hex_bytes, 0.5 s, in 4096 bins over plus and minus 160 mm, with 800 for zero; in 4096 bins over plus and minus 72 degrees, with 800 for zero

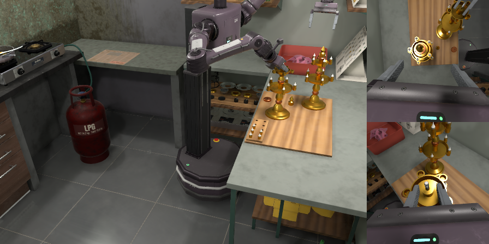R 492 695 1672, 63 67 40, 53 0 -85, 38. L 724 528 1831, -16 93 -32, -89 0 46, 110. Base. Camera 1763, -2 51 86, 100 4 0

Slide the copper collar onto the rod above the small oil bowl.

7A77BF51A8228017D37EF8028047FD800800800000800800800
